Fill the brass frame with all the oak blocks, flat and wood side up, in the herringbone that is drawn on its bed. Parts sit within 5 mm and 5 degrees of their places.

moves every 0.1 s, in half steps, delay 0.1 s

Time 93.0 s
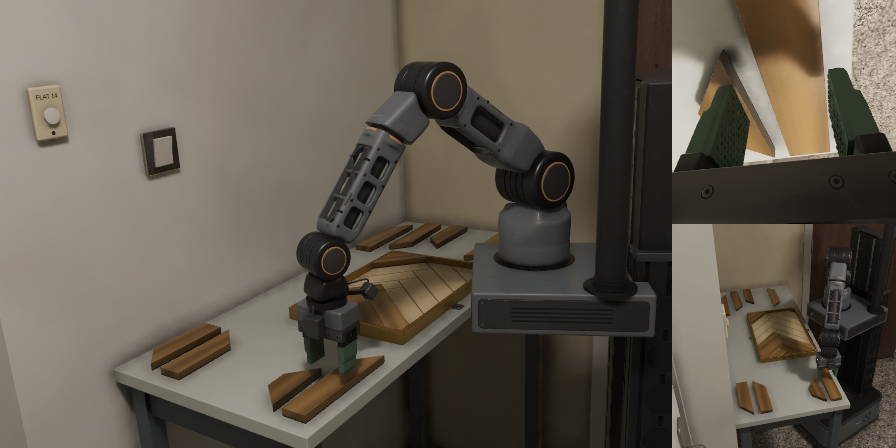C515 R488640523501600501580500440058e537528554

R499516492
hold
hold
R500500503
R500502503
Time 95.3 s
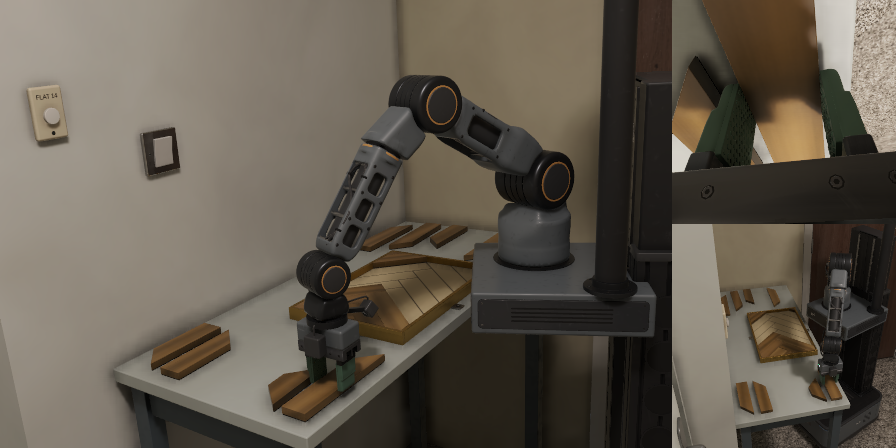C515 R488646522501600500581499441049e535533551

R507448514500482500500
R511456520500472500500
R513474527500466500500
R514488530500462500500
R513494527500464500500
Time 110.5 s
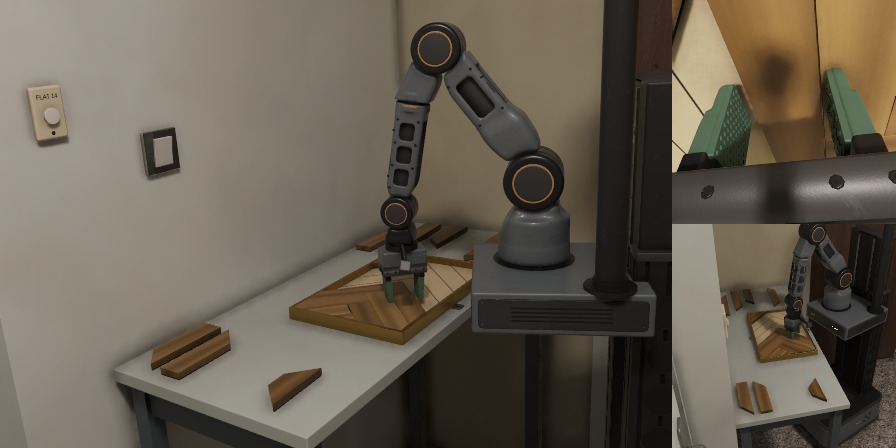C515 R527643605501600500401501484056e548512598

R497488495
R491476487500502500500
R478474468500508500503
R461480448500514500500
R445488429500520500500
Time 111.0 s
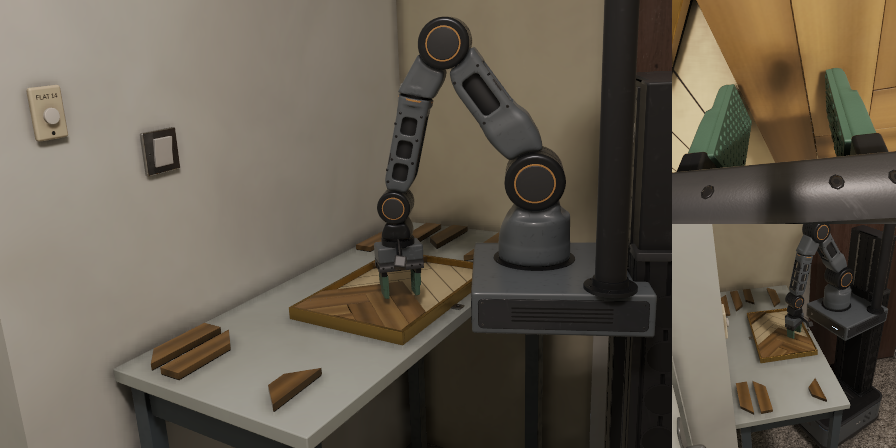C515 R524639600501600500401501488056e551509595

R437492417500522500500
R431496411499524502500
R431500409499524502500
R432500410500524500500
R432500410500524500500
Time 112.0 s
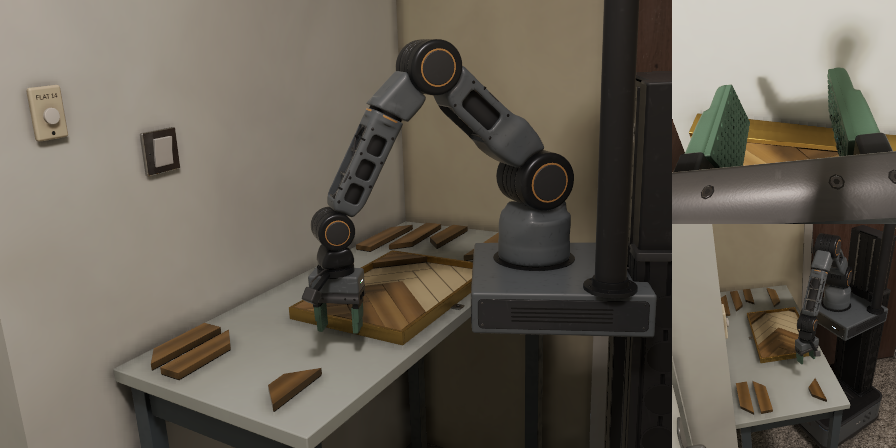C515 R490638555501600500404501529059e539519570

R432500410499524502500
R433502413499524502500
R434504414499522502500
R442510423500520500500
R451516437500518500500
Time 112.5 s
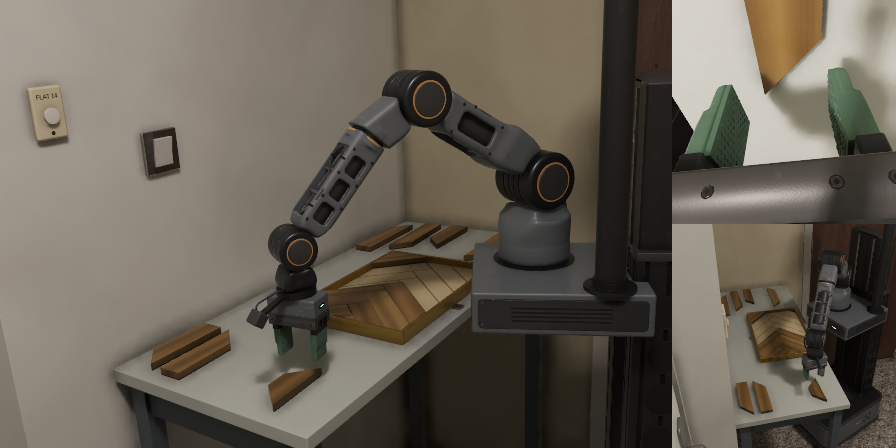C515 R473638531501600500413501548059e532531559

R469522460499512502500
R483524480
R495516493
hold
R500500500500500500500
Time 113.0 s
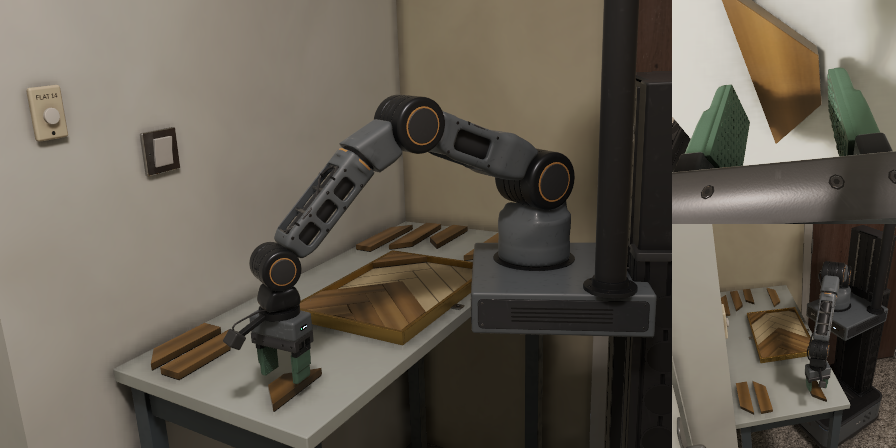C515 R468643523501600500416501555059e528541554

hold
hold
R499512502
R499524502
R499526502
R500518500
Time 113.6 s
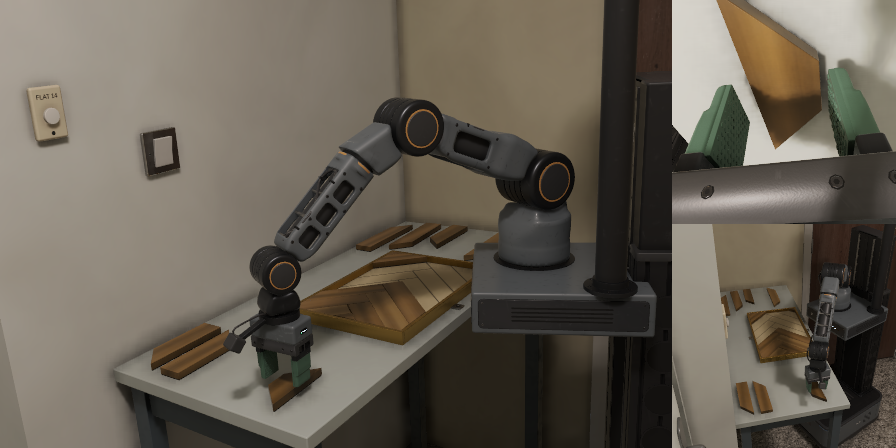C515 R468645524501600500416501555059e527543553

R500510500
hold
hold
R500498500500500500480
hold
hold
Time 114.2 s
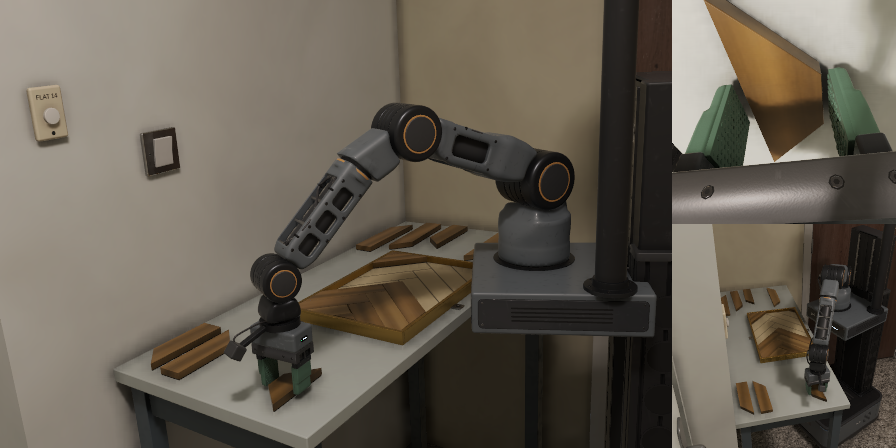C515 R468648524501600500416501555059e526545553

hold
hold
hold
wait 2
R500484500
R499468504500502500500
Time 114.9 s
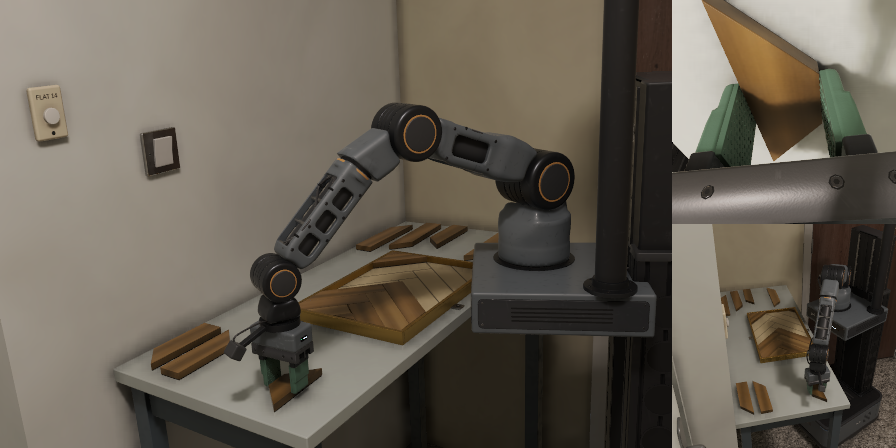C515 R468648524501600500416501555048e526544553

R497454521500508500500
R496452544500518500500
R495458570500528500500
R495472588500536500500
R497486595500538500500
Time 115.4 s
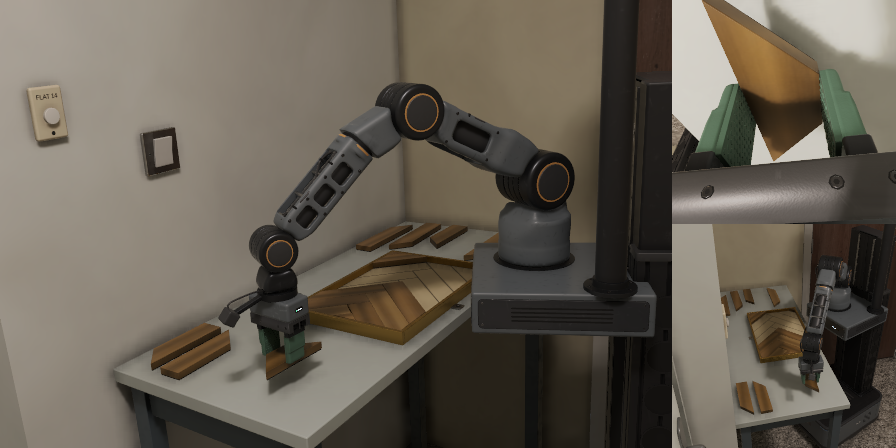C515 R466637534500600500425501567048e528536558

R498494594501540498500
R501498594501540498500
R505500592500540500500
R508500592500540500500
R511498589500540500500
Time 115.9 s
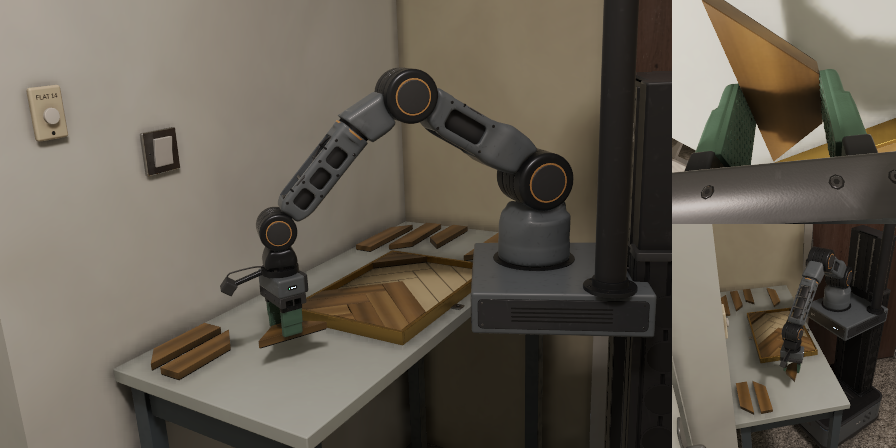C515 R466636558500600499454501589048e528530571

R512500587500538500500
R515498584500538500500
R520500584501540498500
R523500583501540498500
R524500582502540501500
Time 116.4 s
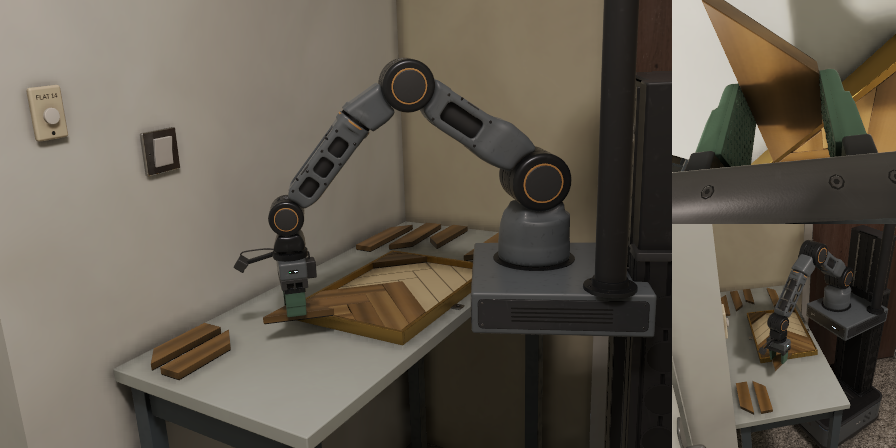C515 R470636581501600499488501599048e530527582

R529500580500540500500
R534498577500540500500
R537498574501538498500
R542500573501538498500
R544500572500540500500
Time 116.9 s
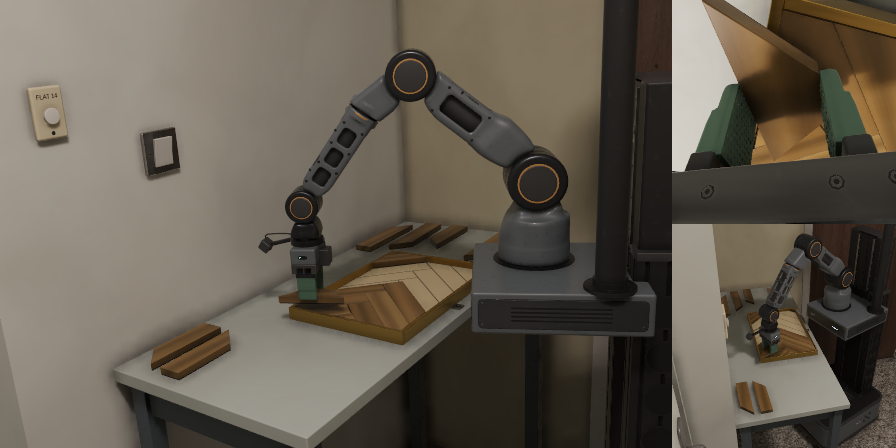C515 R478636601501600499523501597048e533523592

R550500570500540500500
R555498568500540500500
R562500566501540498500
R566500565501540498500
R572500560501538498500
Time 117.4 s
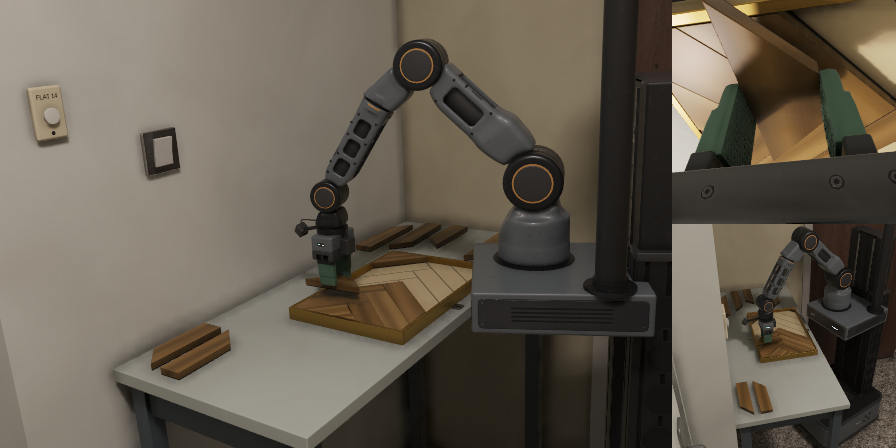C515 R492636619500600499557500582048e540519602

R578500557500538500500
R586500556500540500500
R593498554500540500500
R600500549501538498500
R604500545501536498500
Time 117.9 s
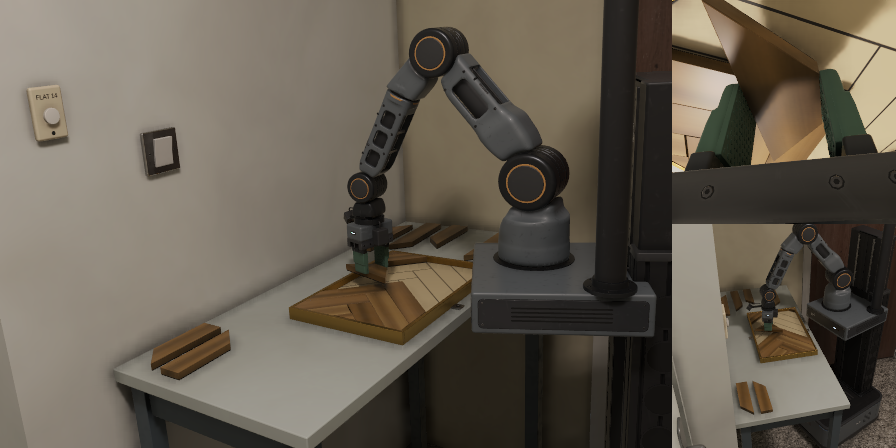C515 R513636634500600499582501557048e550514610

R606500539501534498500
R610498534500532500500
R611500530500528500500
R612500526501526498500
R614502521500524497500
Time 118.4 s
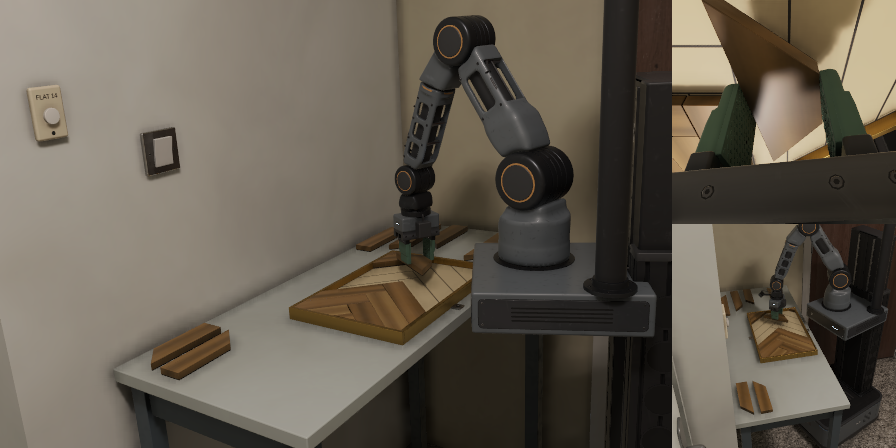C515 R541636644499600499595501531048e564509616

R612502517500520497500
R600506513501514498500
R584508509501510498500
R559514506500506500500
R534516503
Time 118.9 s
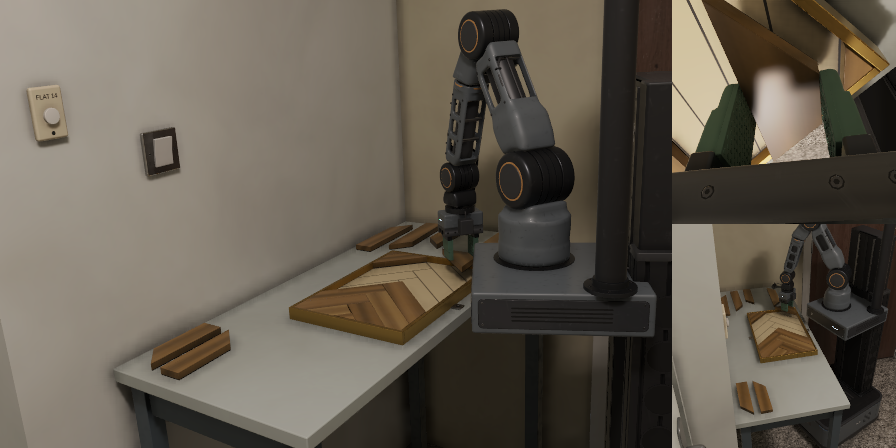C515 R567637648500600500599500516048e577507620

R516512500
hold
hold
hold
R499510502
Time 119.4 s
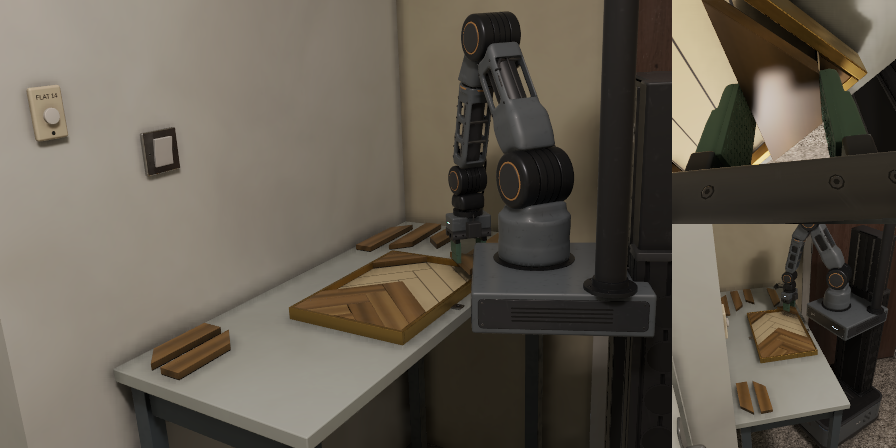C515 R570639648500600499599500516048e578509623

R499518502
R502520501
R506514500
R506510500
R503506500500500500510
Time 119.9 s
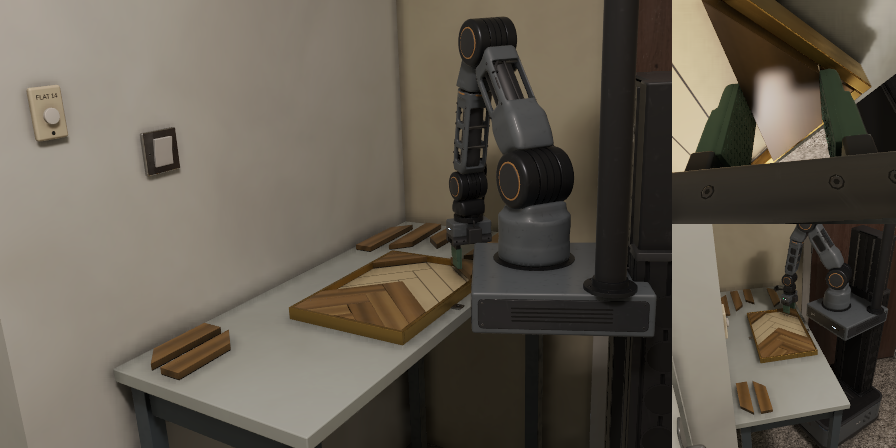C515 R570643648500600499599500516048e577511627

R500504500498500499507
hold
hold
hold
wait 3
R503488505500502500500
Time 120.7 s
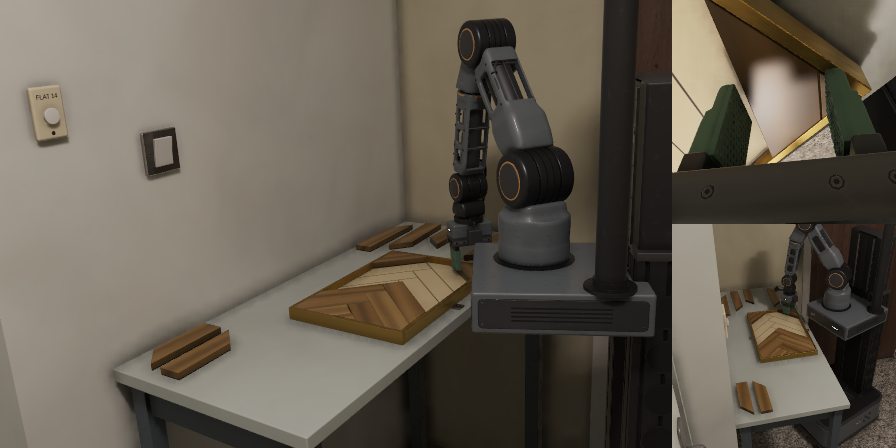C515 R570644648500600499599500516055e577512628

R507476514500506500503
R517472533500514500500
R525478553500524500500
R534486571500532500500
R540492582501536498500
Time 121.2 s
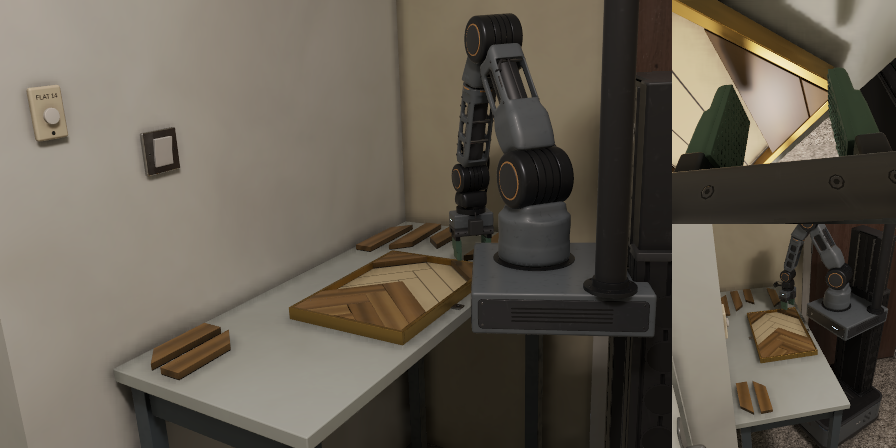C515 R573639655500600499600500507058e581510626

R542496586501538498500
R542498589500538500500
R542500589500538500500
R542500589501538498500
R542502589501538498500
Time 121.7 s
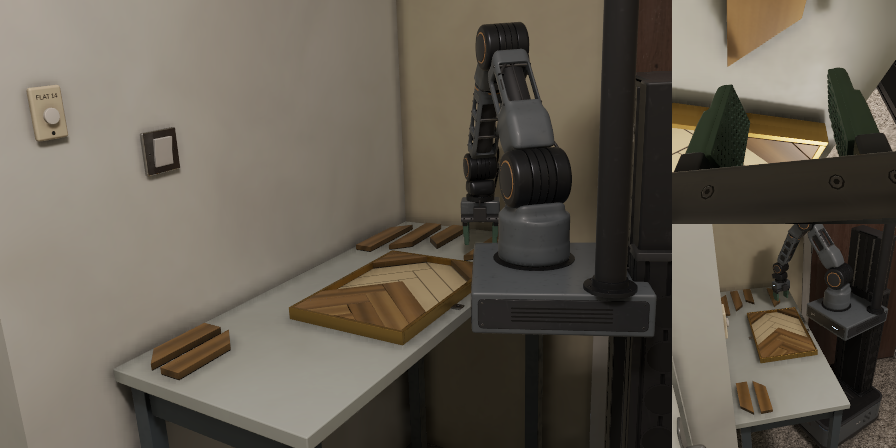C515 R583638677500600499596500473058e587515634

R540504585501536498500
R535510575502532501500
R530514563502528501500
R520520541501518498500
R510522522501510498500
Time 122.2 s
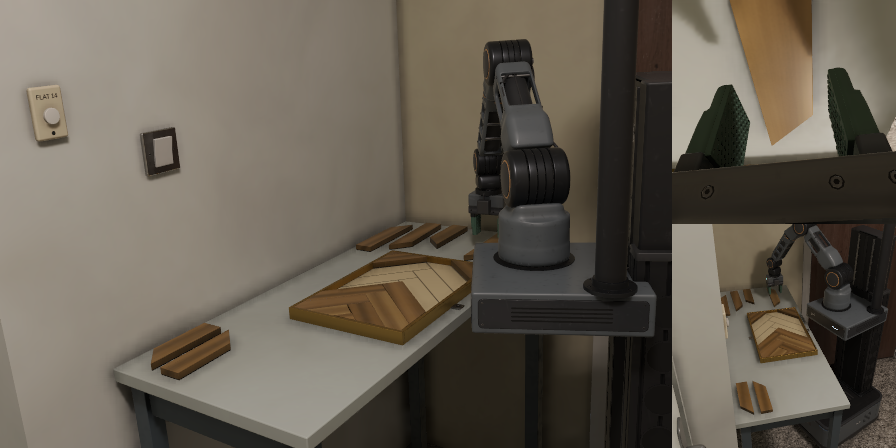C515 R593640698499600499584500445058e592525644

R501516508
R500506503
hold
hold
R501512498
R501524498
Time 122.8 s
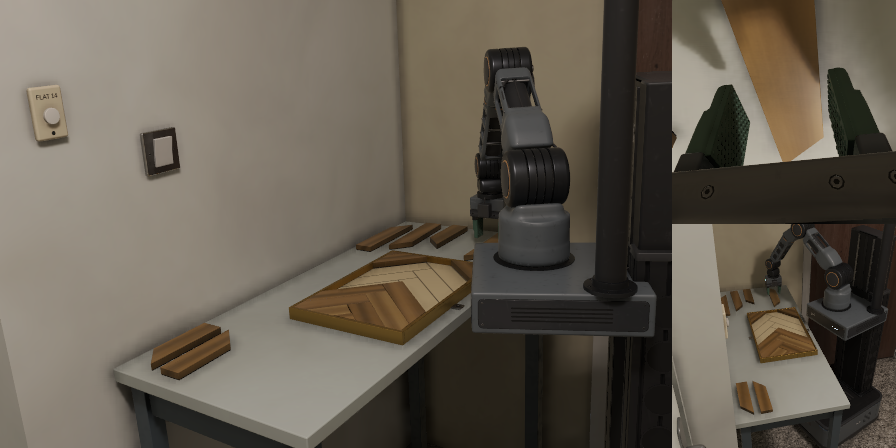C515 R594643701500600500581500442058e593528647

R501526498
R500518500
R498510499
hold
hold
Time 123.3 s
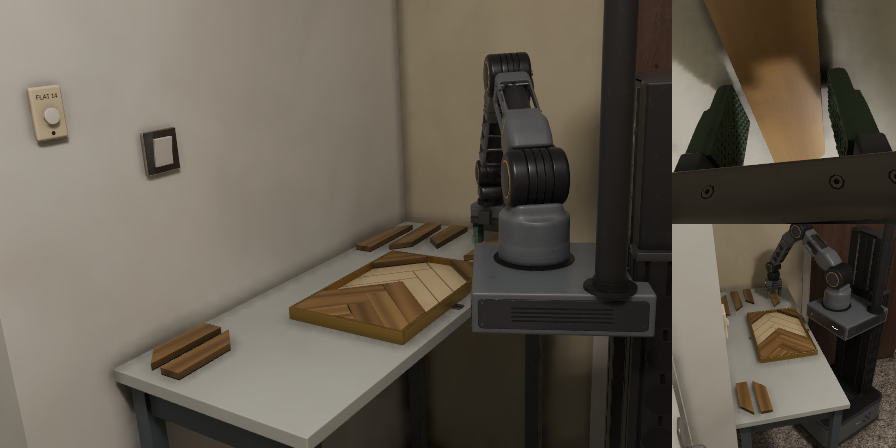C515 R594648701500600500581500442058e593531649

R500500500500500500480
hold
hold
hold
hold
hold
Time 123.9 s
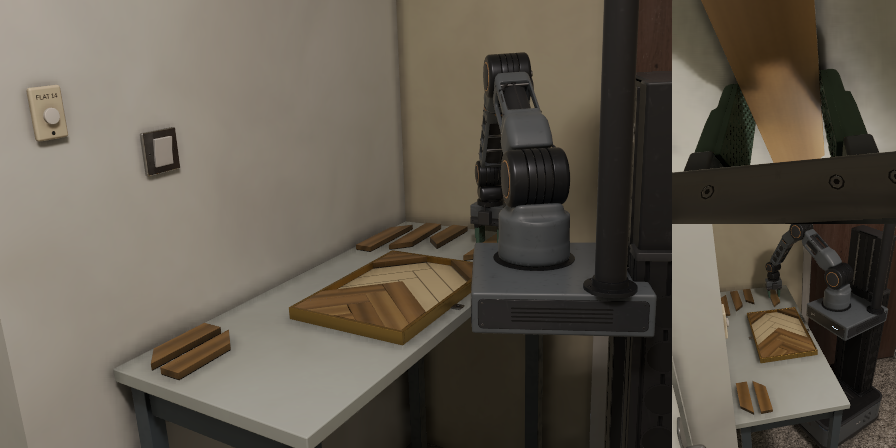C515 R594648701500600500581500442049e593531649

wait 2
R500486500
R500470497
R492454488500496500500
R483448474500488500500
R465456449500478500500
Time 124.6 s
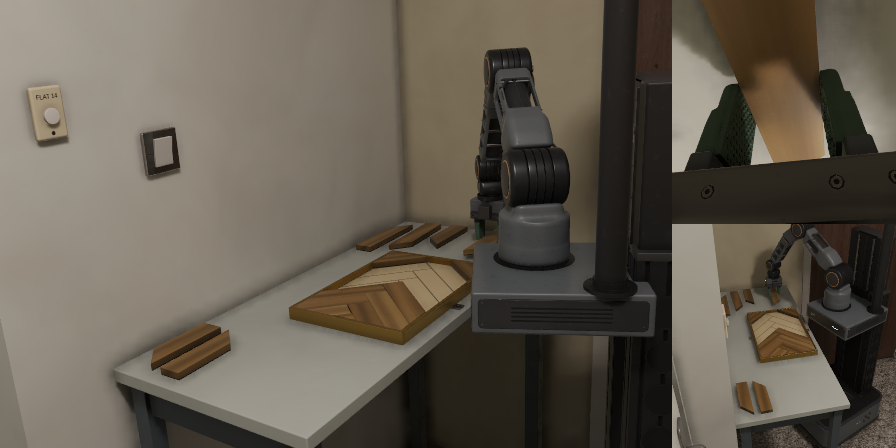C515 R594643700500600500582500442049e593527646

R449470427500472500500
R441484415500468500500
R441492412497464500500
R441498412497464500500
R440500411499464502500
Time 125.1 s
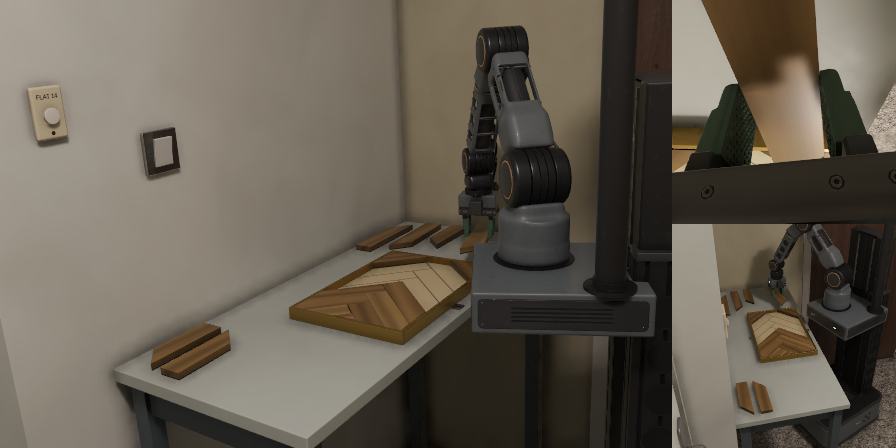C515 R582636682500600500594500465048e586515634

R438502412500464500500
R438502412500464500500
R438502412500466500500
R441502415499466502500
R449504424499470502500
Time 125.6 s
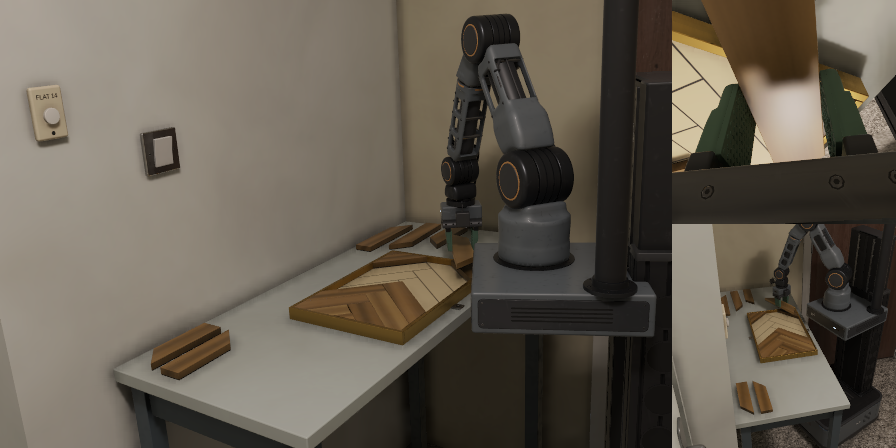C515 R566636659500600500600500496048e578509624

R459508438499476502500
R472514460499484502500
R483516477500490500500
R492512491
hold
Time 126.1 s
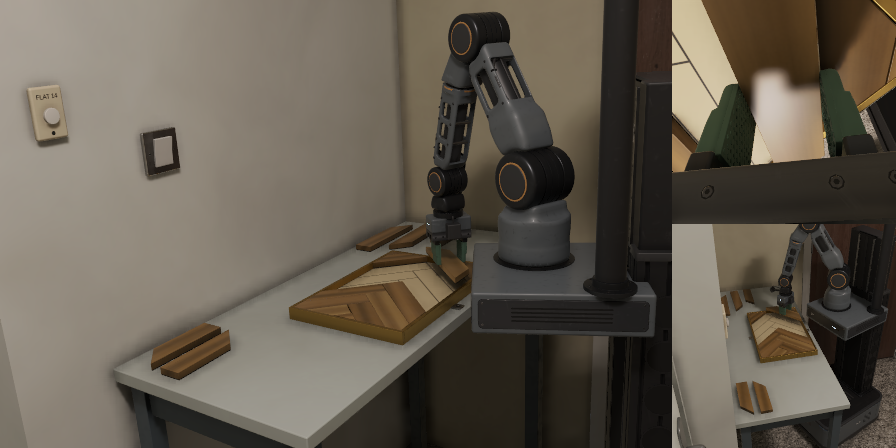C515 R557638645500600500599500516048e571509620

hold
hold
hold
R498500499500500487500
R497502500502500476500
R496506502504500480500
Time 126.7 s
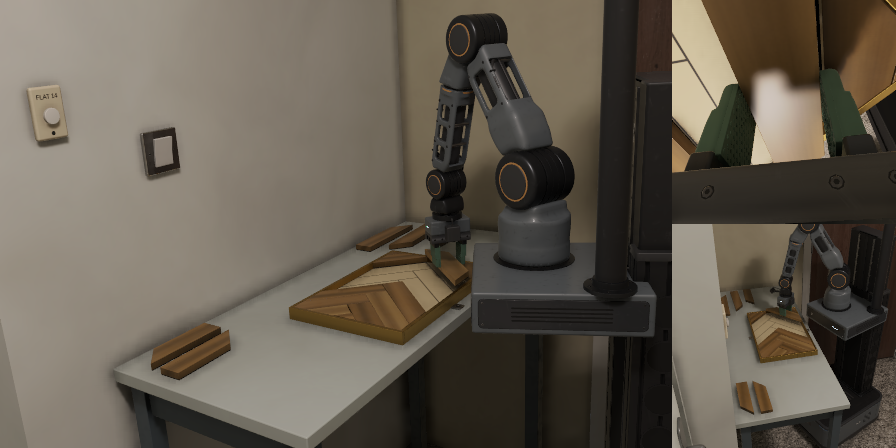C515 R557639644503600500599497516048e570509620

R499508502502500491500
R504506501
R506502505
R505502504500500503500
R503502503499500507500
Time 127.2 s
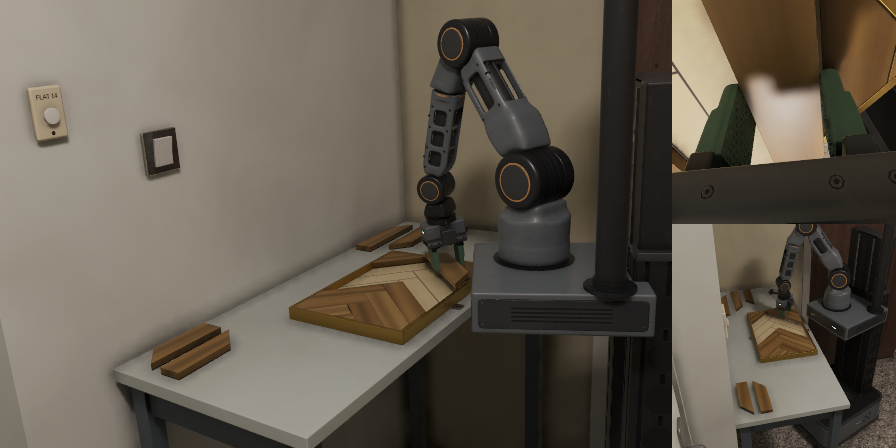C515 R557641644512599502598488516048e567511621

R501504498498500511500
R501504498497500516500
R503506500497500513500
R502506501499500510500
hold
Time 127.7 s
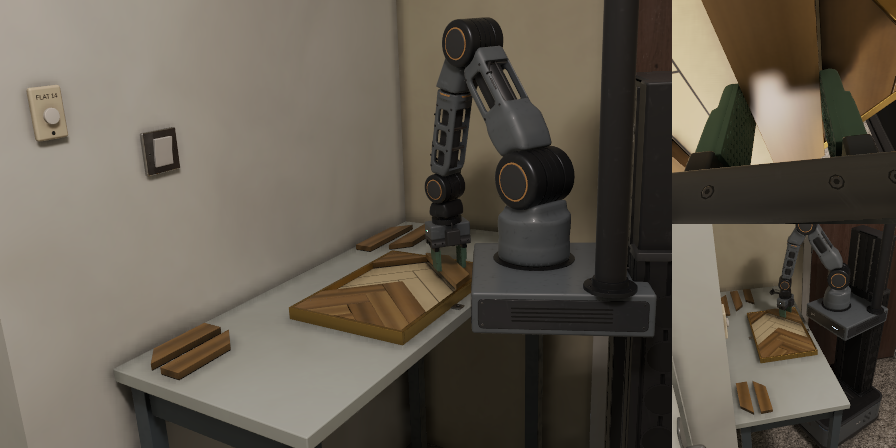C515 R558642645502600500599498516048e569511623

hold
hold
R503502500
R503506500500500500510
R502506501500500500507
hold
